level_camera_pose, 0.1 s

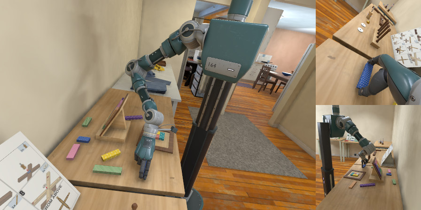R 34 544 466, 0 100 1, -17 1 -99, 86, tips 15 -1 125, 23 100 126, 7 99 125, -10 40 61, -21 39 55. Base. Camera 577, 7 44 89, 99 -16 0
R509636366500600501483501401086t500500500i500500500m500500500r500500500l500500500 B500500500

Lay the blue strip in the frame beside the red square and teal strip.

R509628367500600501476500403071t500514501i500497501m500493500r500500498l500500498
